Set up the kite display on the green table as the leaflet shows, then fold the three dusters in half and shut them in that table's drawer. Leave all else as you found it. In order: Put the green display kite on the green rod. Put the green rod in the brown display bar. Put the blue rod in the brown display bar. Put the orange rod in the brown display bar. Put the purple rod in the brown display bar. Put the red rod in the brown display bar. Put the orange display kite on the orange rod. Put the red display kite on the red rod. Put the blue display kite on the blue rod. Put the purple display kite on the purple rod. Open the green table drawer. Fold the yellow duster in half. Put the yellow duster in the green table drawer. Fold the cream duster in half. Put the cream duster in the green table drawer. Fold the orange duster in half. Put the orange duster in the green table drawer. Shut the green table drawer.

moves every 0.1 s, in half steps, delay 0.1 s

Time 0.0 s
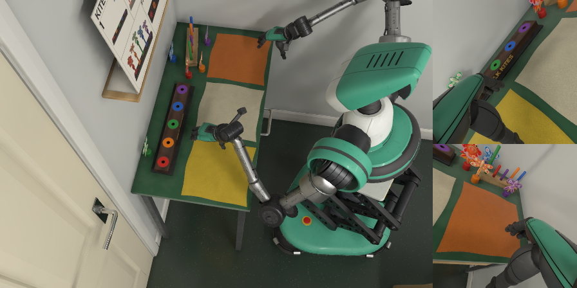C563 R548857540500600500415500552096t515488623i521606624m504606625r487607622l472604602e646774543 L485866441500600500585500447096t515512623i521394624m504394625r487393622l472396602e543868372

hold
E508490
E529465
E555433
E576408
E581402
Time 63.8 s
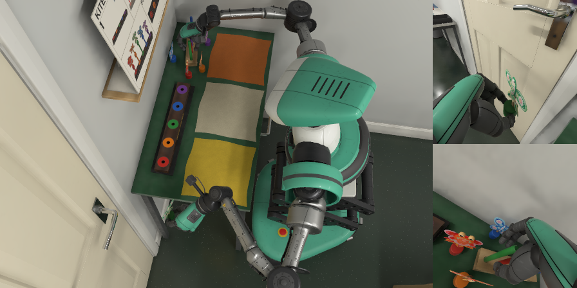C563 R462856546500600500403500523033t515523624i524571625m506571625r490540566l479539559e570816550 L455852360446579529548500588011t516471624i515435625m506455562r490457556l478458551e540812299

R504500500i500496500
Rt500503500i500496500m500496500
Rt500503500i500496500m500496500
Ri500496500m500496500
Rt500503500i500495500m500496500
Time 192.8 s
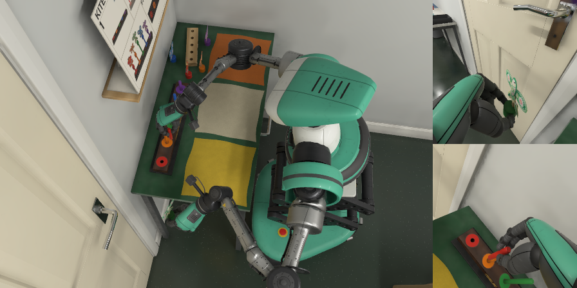C563 R449838434499600500402499482004t515538625i524556625m507556626r490542558l478541553e513822508 L455852360446579529548500588011t515471624i515436625m506455562r490457556l478458551e540812299

R460532450
R464538456
R474554474499500503500t500508497i499497499r499501499
R486566492
R495560503
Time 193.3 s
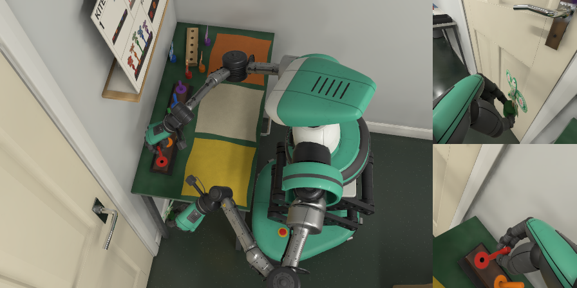C563 R439848422499600500402499482004t515538625i524557625m507556626r490542558l478541552e509823495 L455852360446579529548500588011t515471624i515436625m506455562r490457556l478458551e540812299

R496544505
R498524501
hold
hold
hold
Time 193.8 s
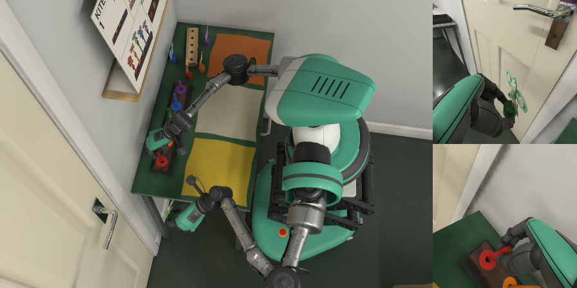C563 R438858422498600499402498482004t515538624i524557625m507556626r490543557l478541552e510828496 L455852360446579529548500588011t515471624i515436625m506455562r490457556l478458551e540812299

R501500502
R501504502
R501506502
R501506502
R501506502
R501506502
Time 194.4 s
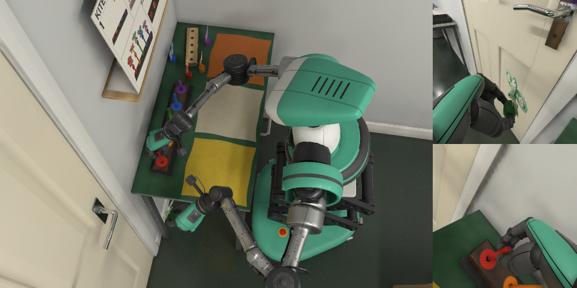C563 R438859422498600499402498482004t515538624i524557625m507556626r490543557l478541552e511829496 L455852360446579529548500588011t515471624i515436625m506455562r490457556l478458551e540812299

R500506500
R500508500
R502508499
R500506500
R500506500
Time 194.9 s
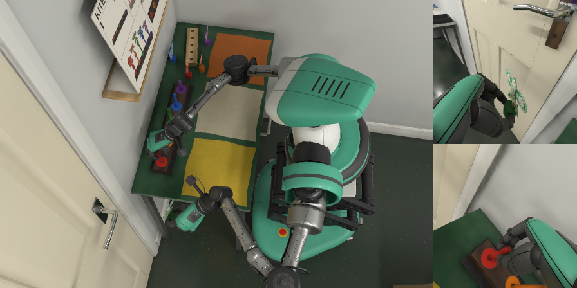C563 R439861422498600499402498482004t515538624i524557625m507556626r490543557l478541552e511830497 L455852360446579529548500588011t515471624i515436625m506455562r490457556l478458551e540812299

R500508500e501496502
R502508499
R501506502
R501508502
R500506500
